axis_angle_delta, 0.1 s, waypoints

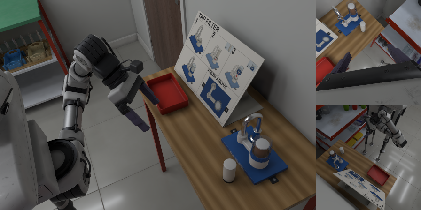R 521 -1 299, 35 -47 -81, -60 -78 18, 108. Camera 394 -480 840, 21 66 -72, 89 -44 -14

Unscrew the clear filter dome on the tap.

position: 3.6 -1.8 -1.0; rotation: 0.48 -0.32 -0.82 20.7; gripper: 8.4
